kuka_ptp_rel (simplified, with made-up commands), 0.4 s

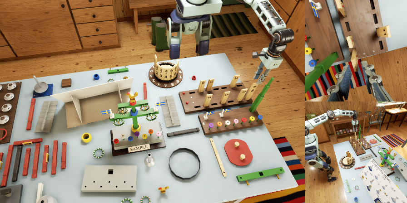R joints -20 74 -33 30 32 81 95, 716 151 187, 0 0 -100, -100 1 0, 26. Torso joints 434. Base. Camera 1403 -585 1108, -57 12 -81, 20 98 0

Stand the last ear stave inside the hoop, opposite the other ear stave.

PTP_REL {A1 0.55, A2 1.84, A3 0.32, A4 -1.39, A5 0.07, A6 -0.67, A7 0.24}
